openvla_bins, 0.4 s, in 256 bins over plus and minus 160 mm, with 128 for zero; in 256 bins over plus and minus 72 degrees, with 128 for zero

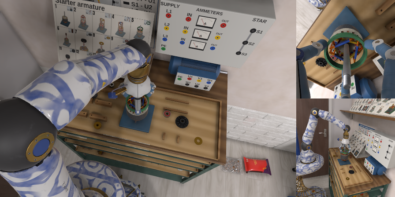R -39 6 721, -4 49 87, -5 -87 49, 79, tips 0 -48 146, 41 24 146, -41 24 146. Base. Camera 797, 4 -48 -87

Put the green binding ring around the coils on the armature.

128 128 133 127 125 130 116 128 128 128 128 128 128 128 128 128 128 128 128
